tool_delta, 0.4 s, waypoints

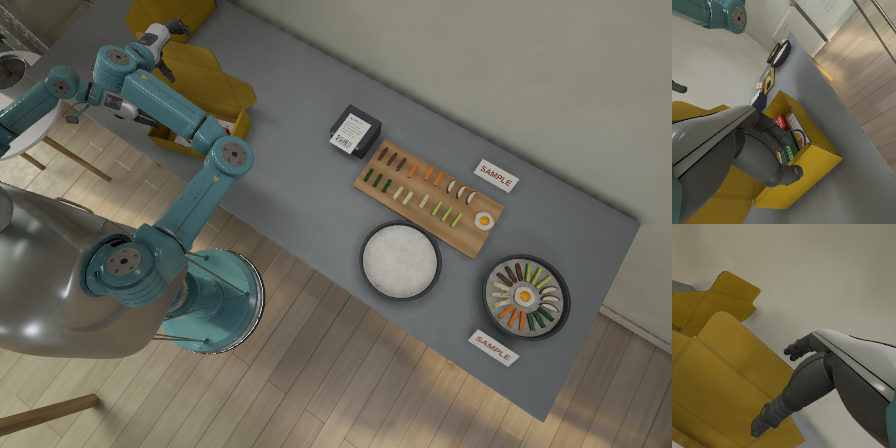R -436 752 653, 11 94 32, 29 -34 89, 96, tips 15 -12 123, 21 106 124, 4 106 126. L -615 962 592, 19 97 16, -94 14 30, 34, tips 15 -22 125, 21 -71 126, 4 -71 125. Base. Camera 1066, -4 96 26, 100 5 0

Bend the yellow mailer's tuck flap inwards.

R510524509499501500500t500501500i500500500m500500500 L506504531500500500499t500500500i500501500m500500500 B500500500
